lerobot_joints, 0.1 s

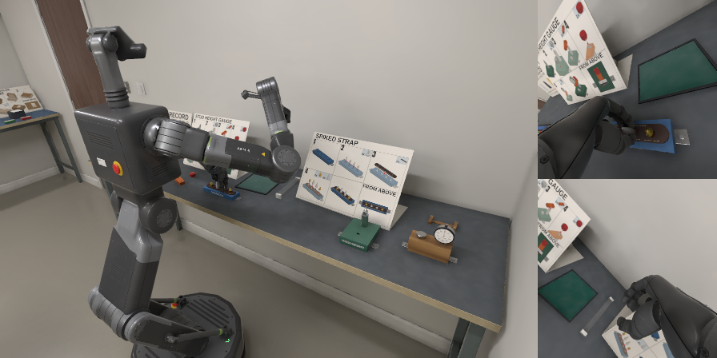R joints 56 47 -28 112 59 -97 26, 478 -253 302, 0 1 -100, 97 25 0, 24, tips 15 27 124, 24 66 125, 7 66 125, -10 40 66, -21 39 59. L joints 63 7 -100 106 32 -110 127, 354 -20 42, 0 0 -100, -87 -49 0, 7, tips 15 -36 125, 24 -58 125, 6 -59 126, -10 -40 63, -21 -39 57. Torso joints 389. Base. Camera -498 -951 699, 70 55 -45, 58 -81 -7
{"right_j1.pos": 56.3, "right_j2.pos": 47.2, "right_j3.pos": -28.4, "right_j4.pos": 112.5, "right_j5.pos": 59.3, "right_j6.pos": -97.4, "right_j7.pos": 26.0, "right_grip.pos": 25, "right_thumb_x.pos": 14.5, "right_thumb_y.pos": 27.4, "right_thumb_z.pos": 124.3, "right_index_x.pos": 23.6, "right_index_y.pos": 66.1, "right_index_z.pos": 125.2, "right_middle_x.pos": 6.7, "right_middle_y.pos": 66.1, "right_middle_z.pos": 125.2, "right_ring_x.pos": -10.1, "right_ring_y.pos": 39.9, "right_ring_z.pos": 66.1, "right_little_x.pos": -21.1, "right_little_y.pos": 38.8, "right_little_z.pos": 59.2, "left_j1.pos": 63.1, "left_j2.pos": 6.7, "left_j3.pos": -99.6, "left_j4.pos": 105.6, "left_j5.pos": 31.8, "left_j6.pos": -109.9, "left_j7.pos": 127.2, "left_grip.pos": 8, "left_thumb_x.pos": 15.4, "left_thumb_y.pos": -36.0, "left_thumb_z.pos": 124.5, "left_index_x.pos": 23.8, "left_index_y.pos": -58.1, "left_index_z.pos": 125.3, "left_middle_x.pos": 6.4, "left_middle_y.pos": -58.9, "left_middle_z.pos": 125.7, "left_ring_x.pos": -10.0, "left_ring_y.pos": -40.4, "left_ring_z.pos": 63.4, "left_little_x.pos": -21.4, "left_little_y.pos": -39.4, "left_little_z.pos": 56.8, "t1.pos": 388.6, "forward.pos": 0.0, "left.pos": 0.0, "turn_left.pos": 0.0}

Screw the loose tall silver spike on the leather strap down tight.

{"right_j1.pos": 56.3, "right_j2.pos": 47.1, "right_j3.pos": -28.4, "right_j4.pos": 112.4, "right_j5.pos": 59.3, "right_j6.pos": -97.4, "right_j7.pos": 26.0, "right_grip.pos": 25, "right_thumb_x.pos": 14.7, "right_thumb_y.pos": 27.4, "right_thumb_z.pos": 124.3, "right_index_x.pos": 23.6, "right_index_y.pos": 66.2, "right_index_z.pos": 125.2, "right_middle_x.pos": 6.7, "right_middle_y.pos": 66.1, "right_middle_z.pos": 125.2, "right_ring_x.pos": -10.3, "right_ring_y.pos": 40.1, "right_ring_z.pos": 65.6, "right_little_x.pos": -21.6, "right_little_y.pos": 38.6, "right_little_z.pos": 58.9, "left_j1.pos": 65.1, "left_j2.pos": 9.3, "left_j3.pos": -102.2, "left_j4.pos": 109.0, "left_j5.pos": 29.8, "left_j6.pos": -103.9, "left_j7.pos": 120.8, "left_grip.pos": 0, "left_thumb_x.pos": 16.0, "left_thumb_y.pos": -44.2, "left_thumb_z.pos": 122.6, "left_index_x.pos": 23.6, "left_index_y.pos": -54.8, "left_index_z.pos": 124.5, "left_middle_x.pos": 6.0, "left_middle_y.pos": -53.9, "left_middle_z.pos": 123.7, "left_ring_x.pos": -10.0, "left_ring_y.pos": -40.4, "left_ring_z.pos": 60.4, "left_little_x.pos": -20.4, "left_little_y.pos": -40.4, "left_little_z.pos": 54.8, "t1.pos": 388.6, "forward.pos": -0.1, "left.pos": 0.0, "turn_left.pos": 0.0}
